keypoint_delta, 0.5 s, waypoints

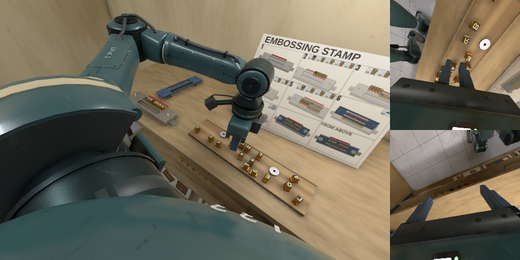R 438 182 -236, 0 100 0, -65 0 76, 110. L 118 371 294, -1 100 1, 44 0 90, 19. Base. Head 49 47. Camera 440, 0 73 68, 100 0 0

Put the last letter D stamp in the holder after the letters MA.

R500500500500501500500501500 L612508405500499500506499497 B500500500
